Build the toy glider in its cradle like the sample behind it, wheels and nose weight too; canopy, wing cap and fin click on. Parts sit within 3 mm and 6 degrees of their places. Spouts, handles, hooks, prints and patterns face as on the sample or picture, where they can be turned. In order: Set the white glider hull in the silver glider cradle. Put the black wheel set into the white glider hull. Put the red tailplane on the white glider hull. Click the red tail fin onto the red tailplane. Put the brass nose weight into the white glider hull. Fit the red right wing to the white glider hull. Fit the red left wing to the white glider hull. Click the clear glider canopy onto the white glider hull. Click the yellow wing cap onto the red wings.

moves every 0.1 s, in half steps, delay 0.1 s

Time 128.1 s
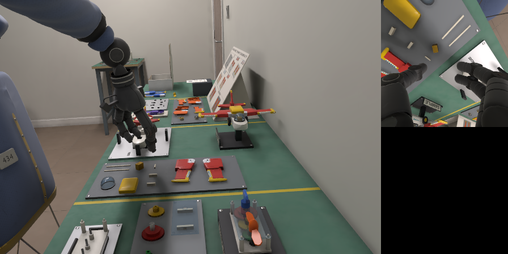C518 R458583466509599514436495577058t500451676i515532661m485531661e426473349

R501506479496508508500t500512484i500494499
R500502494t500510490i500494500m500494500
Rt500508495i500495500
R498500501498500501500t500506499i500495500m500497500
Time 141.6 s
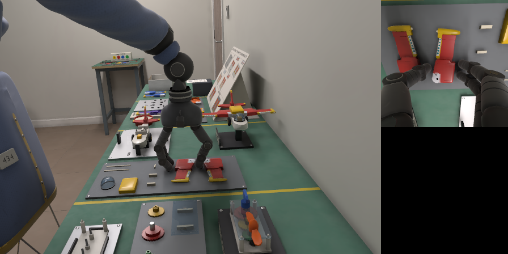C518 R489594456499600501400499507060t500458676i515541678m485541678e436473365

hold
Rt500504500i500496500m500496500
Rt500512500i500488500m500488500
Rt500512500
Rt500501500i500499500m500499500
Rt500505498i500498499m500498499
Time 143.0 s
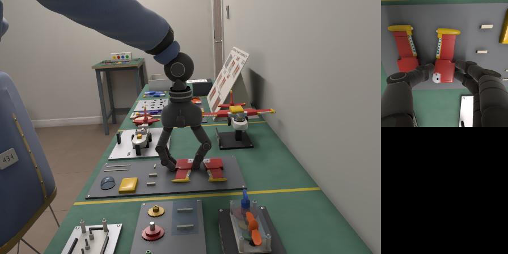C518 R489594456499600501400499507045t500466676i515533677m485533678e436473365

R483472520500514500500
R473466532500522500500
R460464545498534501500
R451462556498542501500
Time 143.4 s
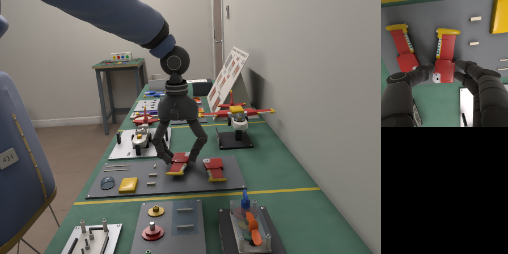C518 R486589460499600501401498517045t500466676i515533678m485533678e435471367

R443464565500548500500
R439470571500550500500e506492530
R437476571500552500500e507492535
R437476571500554500500e510496537
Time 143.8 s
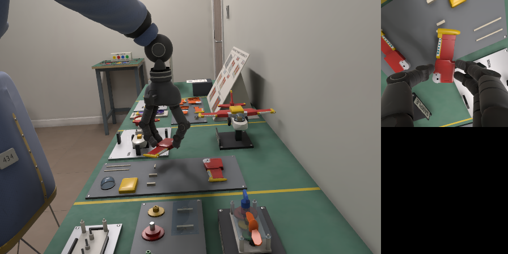C518 R474582473499600501413499549045t500466676i515533678m485533678e435468373

R437480571501554502500e513500538
R439484571503552501500
R439488571502552499500
R439490571500554500500
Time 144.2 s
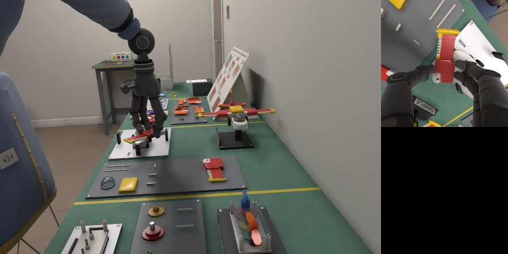C518 R461578489500600501439499579045t500466676i515533678m485533678e437467383

R437492571501554502500e518504553
R439496571503552501500e517504551
R445500562503546501500e516508547
R454504553503538501500
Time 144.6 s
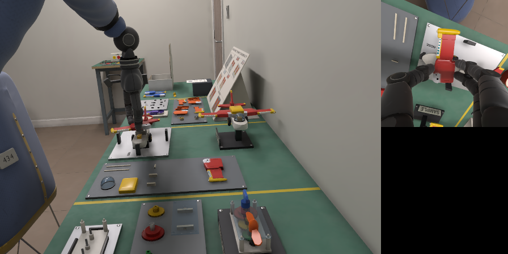C518 R447577506501600501479499598045t500466676i515533678m485533678e441467398

R464504539503530501500
R475504527501520502500
R484504516500510500500
R494502508500504500500
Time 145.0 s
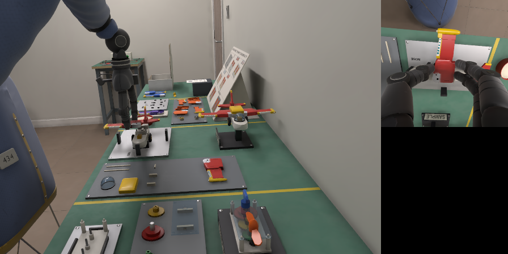C518 R441578513500600502498498600045t500466676i515533678m485533678e442468403

hold
hold
hold
hold
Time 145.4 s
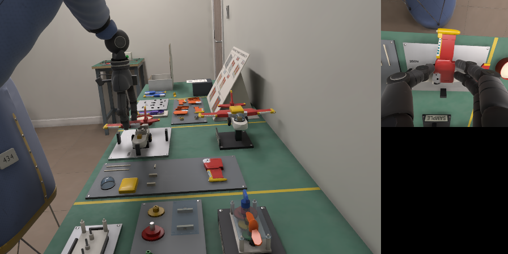C518 R440578514500600502500498600045t500466676i515533678m485533678e443469404

hold
R499504503
R499508503503500501500
R499512503
R499512503
R497512503
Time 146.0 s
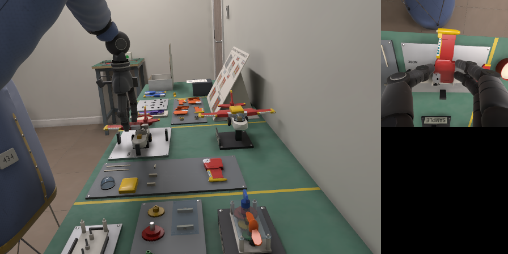C518 R441580514500600503500497600045t500466676i515533678m485533678e444470403

R497512503
R498510501
R498508501
hold
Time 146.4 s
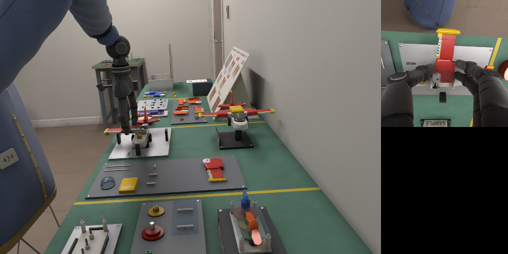C518 R440584514500600503500497600045t500466676i515533678m485533678e446472404

R499500503
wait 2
Rt500511497i500491498m500491498
Rt500504499i500497499m500497499
Rt500499500i500501500m500501500
Rt500498500i500502500m500502500
Rt500497500i500503500m500503500
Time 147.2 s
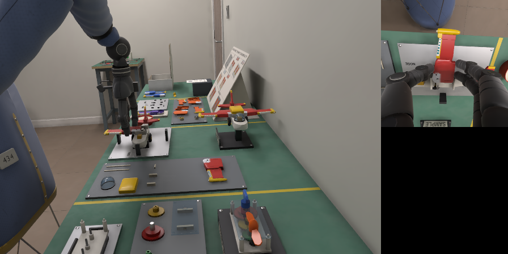C518 R440584514500600503500497600048t500464676i515535678m485535678e446472404

Rt500496500i500504500m500504500
Rt500491500i500509500m500509500
hold
hold
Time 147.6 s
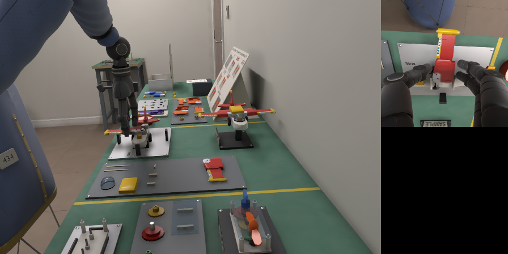C518 R440584514500600503500497600063t500456676i515542678m485542678e446472404

hold
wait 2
R503490497501504497500t500501500i500499500m500499500
R510482491504508494500t500506500i500495500m500495500
R521476480509516489500t500501500i500499500m500499500e487490454
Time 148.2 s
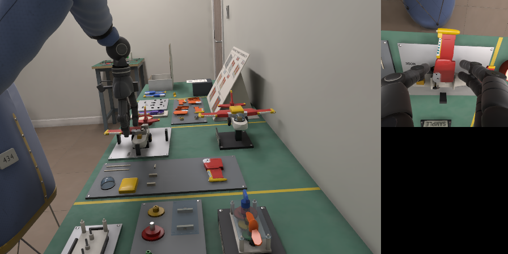C518 R441583513500600504501496600067t500455676i515544678m485544678e446472403

R532474470514524485500t500507499i500494499m500494499e485492435
R547474457519532481500t500500501i500499500m500500501e484500415
R560478445522540478500t500506500i500496500m500496500
R568484438523548480500t500498501i500501501m500501501
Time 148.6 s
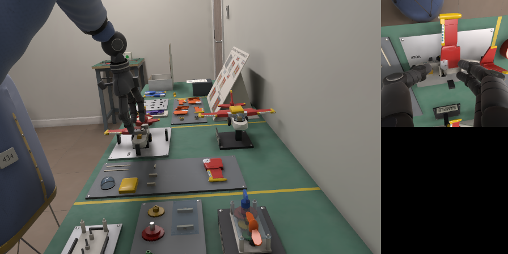C518 R448578507512598512517486598057t500460676i515540677m485540678e443471389

R575490435522552482500t500498500
R581496433521552487500m500501500e490526417
R584498430518554492500e490528423
R588500427515556499500e495530434
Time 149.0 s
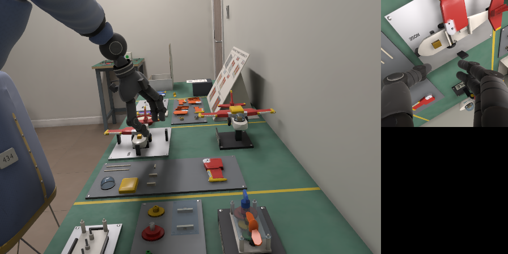C518 R465576493531593520548467581059t500458677i515540678m485540678e440475369

R589502426513558506500e501532445
R590506428508556512500e505532458
R587510431506554519500e505524475
R582512437502552525500e497498499
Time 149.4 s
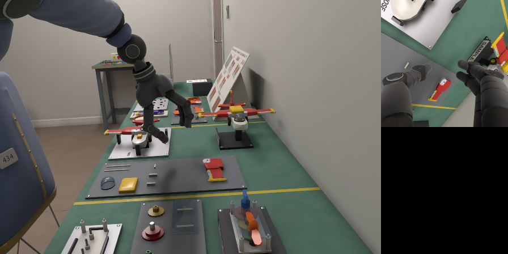C518 R487577474533593515581464547060t500458677i515540678m485540678e440483356

R579512440497550530500e504492518
R571512447494544532500e513496534
R563514454493538530500e513488546
R548512465494530525500e511484547
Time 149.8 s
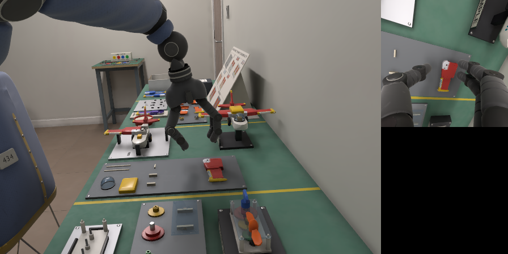C518 R501580462517598506597483518060t500458677i515540678m485540678e441482359

R532508477494522519500e508484544
R518506486495514510500e503486535
R509502495497506503500e499488523
R502500499498502501500e499494511
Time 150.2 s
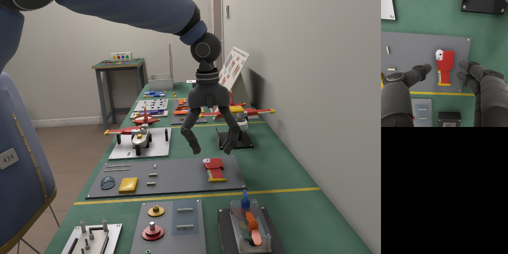C518 R510583455501600501600499501060t500458677i515540678m485540678e441477369

hold
hold
hold
hold
hold
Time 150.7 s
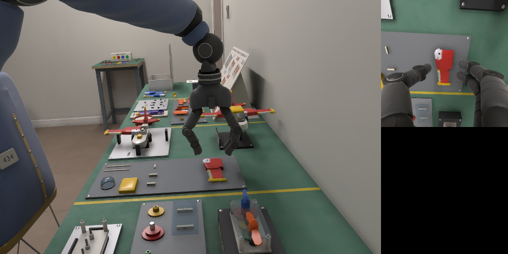C518 R510583455501600500600499500060t500458677i515540678m485540678e441477370

R498506501
R498518501
R498528501
R498530501
R499528503
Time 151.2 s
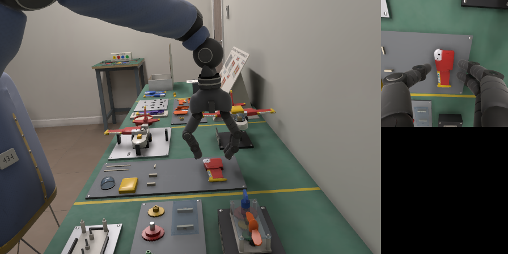C518 R510588455501600500600499500060t500458677i515540678m485540678e443480369

R499524503
R498518501
R498512501e505504503
Re503500503
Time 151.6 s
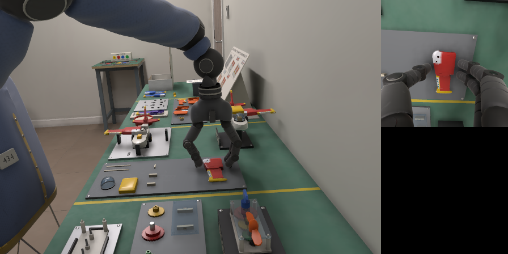C518 R510594455501600500600499500060t500458677i515540678m485540678e445482368

R499500503
hold
hold
Rt500504500i500495500m500496500
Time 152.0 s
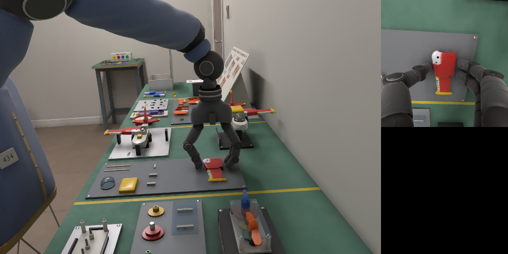C518 R510594455501600500600499500060t500458677i515540678m485540678e445482368

Rt500512500i500488500m500488500
Ri500488500m500488500
Rt500503499i500498499m500498499
Rt500508497i500495498m500496498
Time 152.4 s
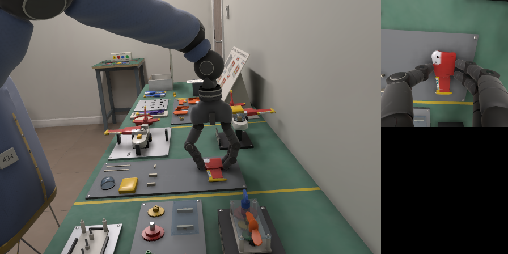C518 R510594455501600500600499500047t500464677i515533679m485533679e445482368

Rt500513496i500491497m500492497
Rt500515496i500489497m500489497
Ri500488498m500489498
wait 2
R495490504500498500500i500489497
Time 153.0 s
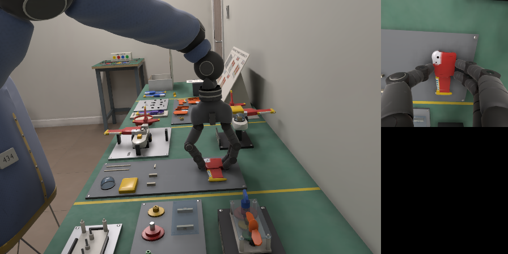C518 R510594455501600500600499500045t500465676i515533678m485533678e445482368

R492482509500494500500
R485474518499486498500
R476468529497478499500
R466464543498470501500
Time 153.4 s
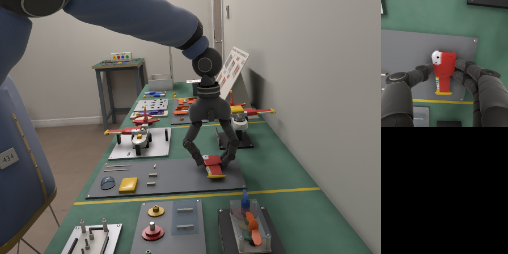C518 R508591457502600501600498506045t500465676i515533678m485533678e444480369

R458466552501462502500e487474532
R452468558500456500500
R447470564500452500500
R446474566500450500500
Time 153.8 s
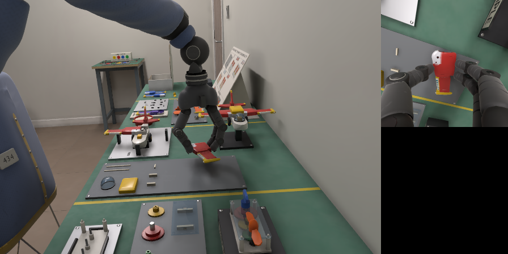C518 R500584467502600500595498532045t500465676i515533678m485533678e441473376

R446478566500450500500e490474539
R444482567501450502500e488474542
R446482566501450502500
R448486566500450500500
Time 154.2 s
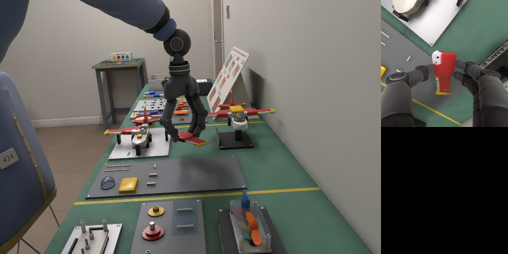C518 R487580483501600500573499569045t500465676i515533678m485533678e437466387

R445488564500452500500
R445490564501452502500e491484543
R446492566501450502500e489482544
R448496566500450500500e492486545
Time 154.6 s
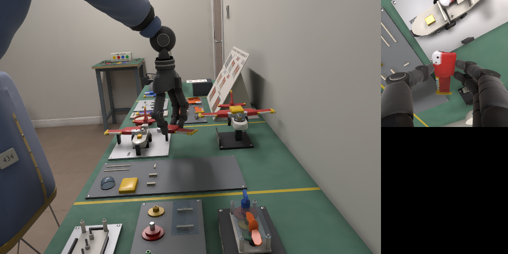C518 R476577497501600501543499590045t500465676i515533678m485533678e435461397

R449498563502452499500e495490544
R453500555502458499500e495492537
R461502547501466502500
R471504535501474502500
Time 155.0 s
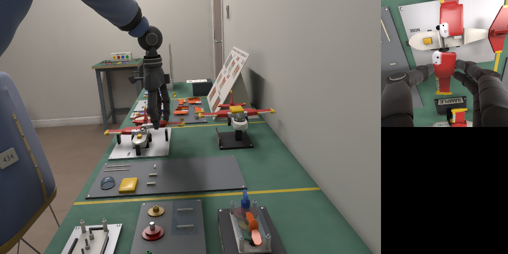C518 R467578508502600501513499599045t500465676i515533678m485533678e433459404

R481506525500482500500
R488504515502492499500
hold
hold
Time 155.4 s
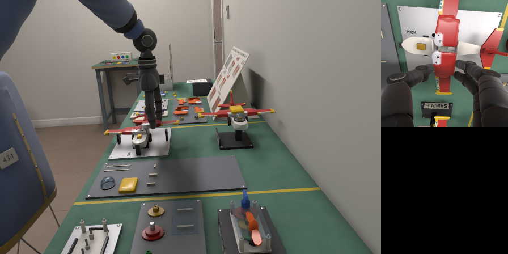C518 R463579514501600502499498600045t500465676i515533678m485533678e433459409

R498498501500500500500
hold
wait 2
R499504503
R499508503
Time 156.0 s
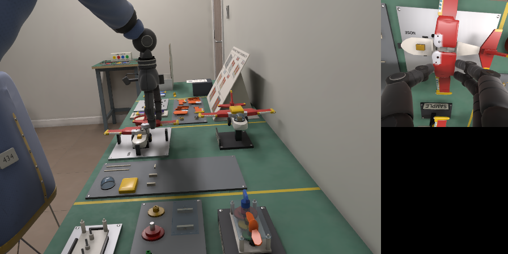C518 R463579514501600502499498600045t500465676i515533678m485533678e434459408

R499510503498498501500
R499512503
R499512503500500500500
R499512503
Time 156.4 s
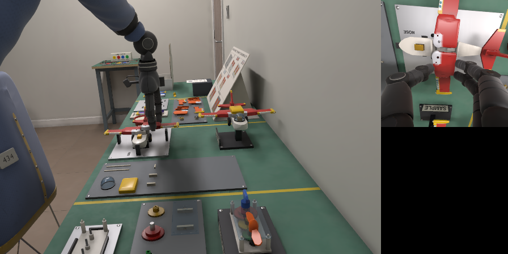C518 R463581514500600501498499600045t500465676i515533678m485533678e435460410

R498510501
R496508501
hold
R499500503
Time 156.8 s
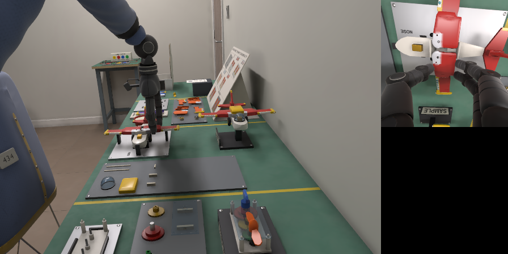C518 R463584514500600502498498600045t500465676i515533678m485533678e436462409

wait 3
Rt500507499i500494499m500495499
Rt500499500i500499500m500499500
Rt500499500i500502500m500502500
Rt500498500i500503500m500503500
Rt500497500i500504500m500504500
Rt500492500i500508500m500508500
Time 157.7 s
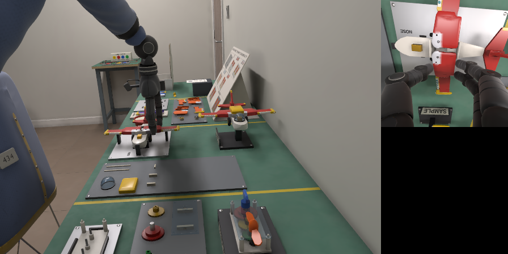C518 R463584514501600502498498600050t500463676i515535678m485535678e437462410

Rt500492500i500509500m500508500
Rm500507500
hold
hold
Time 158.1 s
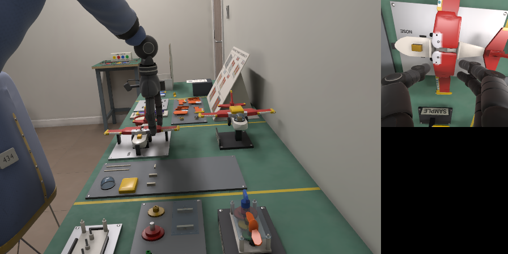C518 R463584514501600502498498600065t500455676i515543678m485543678e437462410

R499494503e494494502
R498484501
R496474501
R499468503
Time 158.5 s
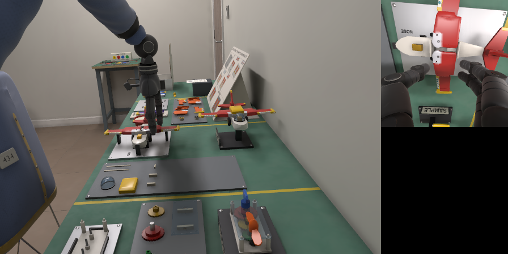C518 R463583514501600501498499600067t500454676i515544678m485544678e435460410

R499474503
R499486503
hold
hold
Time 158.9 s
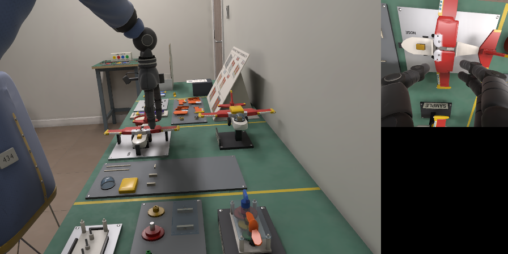C518 R463578514501600502498498600067t500454676i515544678m485544678e433459409

hold
R495496491503494495500t500508500i500492500m500492500
R491494478507486489500t500512500i500488500m500488500
R486490463509476482500t500512500i500488500m500488500
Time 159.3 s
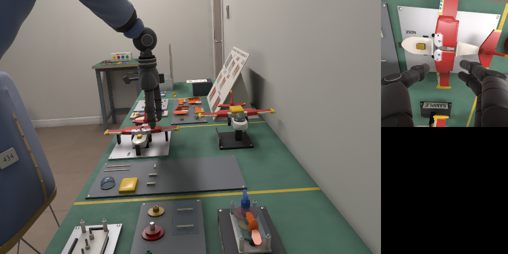C518 R463578513502600502497498600065t500456676i515543678m485543678e433458408

R482488451511470477500t500511500i500488500m500488500e466482416
R477488438510462473500t500503500i500497500m500497500e455482401
R474488427508454472500t500502500i500498500m500498500e450486394
R472490421499452477500t500503500i500497500m500498500e450490401
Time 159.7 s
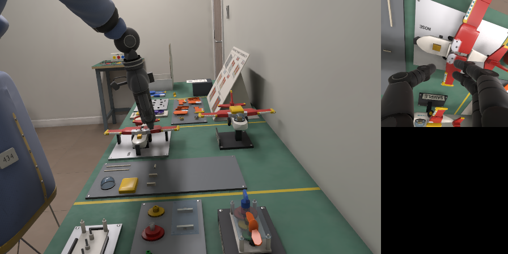C518 R459576503516598512474493596038t500469676i515530678m485530678e425455390

R474492420492450484500t500509498i500493498m500493498e455494414
R476496420485448492500t500501500i500498500m500498500e461500427
R476496420477448501500t500506499i500495499m500494499e465500440
R476498420475448508500t500497501i500501501m500501501e472502452
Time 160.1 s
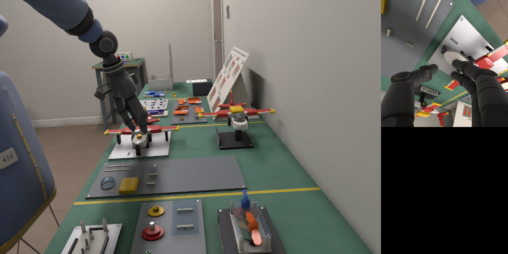C518 R453575483523596515436503576030t500474676i515526677m485526677e413453368

R478502419475448514500e476502459
R478504419477448518500e479504463
R476508420480448517500e481508462
R474512416484446516500i500501500e479510454
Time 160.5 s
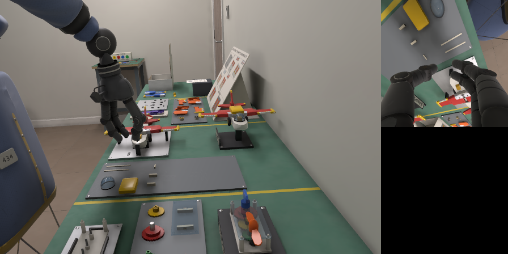C518 R449576467511599507413506549031t500472676i515526678m485526678e408453360

R474514414487444513500e477512449
R475516418492446509500e475516443
R478518427496452506500e487532435
R482516440497462503500e505544437
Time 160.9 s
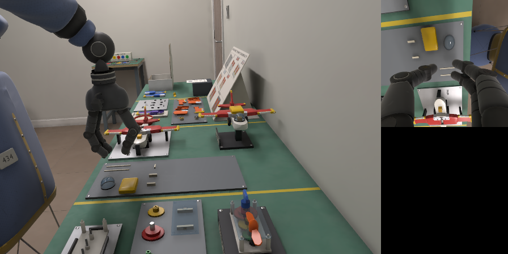C518 R443579449501600502400501510032t500472676i515527678m485526678e402456349

R488514456497472503500e505536452
R492508475498482501500
R493504492498492501500
R496498499
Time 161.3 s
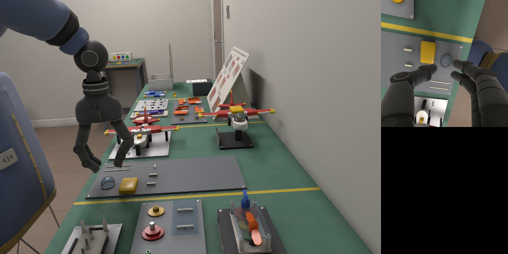C518 R440583438499600501401499487032t500472676i515527678m485526678e402463338

R498498501
hold
hold
hold
R499502503500506500500
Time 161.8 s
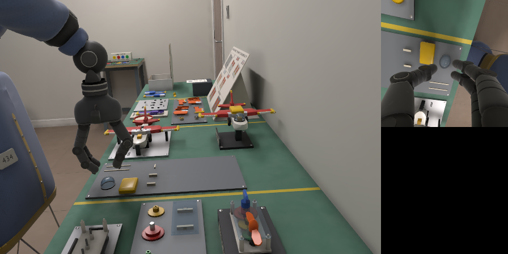C518 R440583438499600500401499486032t500472676i515527678m485526678e402463338

R498506501500512500500
R496510499498518501500
R496512499498524501500
R496514501500526500500
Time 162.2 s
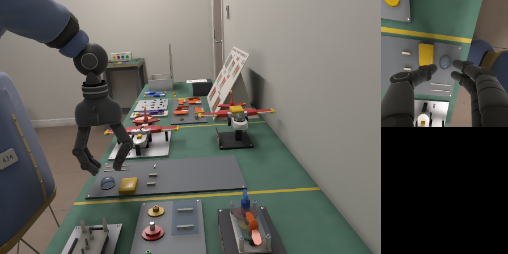C518 R439585437498600500400498496032t500472676i515527678m485526678e404464338

R496516499500522500500
R496518499500514500500e509508497
R498520501500510500500e511506501
R499518503
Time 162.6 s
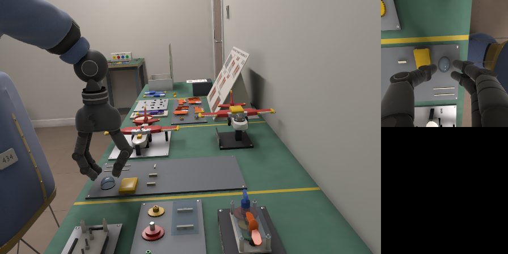C518 R439589437498600500401498511032t500472676i515527678m485526678e406466338

R499518503
R498514501
R498508501
hold
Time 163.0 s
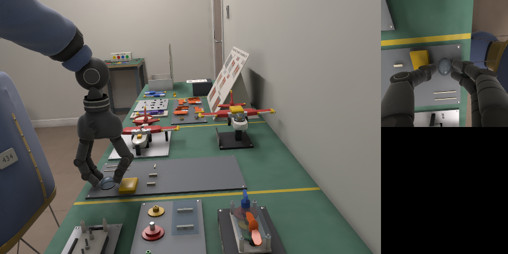C518 R439593437498600500401498512032t500472676i515527678m485526678e408467338

R497500503
hold
hold
Rt500503500i500496500m500496500
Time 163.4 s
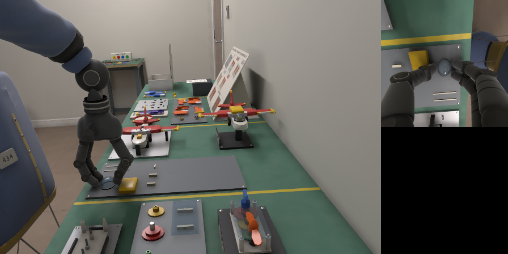C518 R439593437498600500401498512032t500472676i515527678m485526678e409467338

R498500501t500511500i500489500m500489500
Rt500502500i500498500m500498500
Rt500501500i500498500m500498500
Rt500501500i500499500m500498500
